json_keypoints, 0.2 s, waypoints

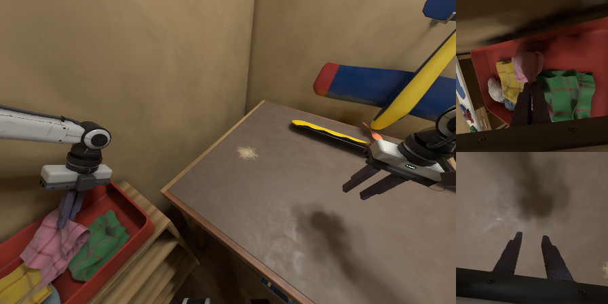R 389 -378 911, 6 13 -99, 41 90 14, 39. L 312 452 876, -57 39 -72, 60 -40 -69, 4. Base. Head 0 45. Camera 151 0 1311, 71 0 -71, 0 -100 0
{"right": {"points": [381.9, -393.1, 1029.9, 376.9, -404.4, 907.0, 401.0, -351.5, 915.2]}, "left": {"points": [380.4, 405.4, 962.5, 319.1, 447.1, 867.4, 304.8, 456.7, 883.8]}, "base": [0.0, 0.0, 0.000], "head": [0.002, 0.786]}

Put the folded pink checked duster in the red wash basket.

{"right": {"points": [381.8, -393.2, 1029.8, 376.9, -404.4, 906.9, 400.9, -351.5, 915.1]}, "left": {"points": [397.1, 394.9, 949.4, 339.2, 433.7, 851.2, 325.9, 442.7, 864.8]}, "base": [0.0, -0.1, 0.000], "head": [0.005, 0.785]}
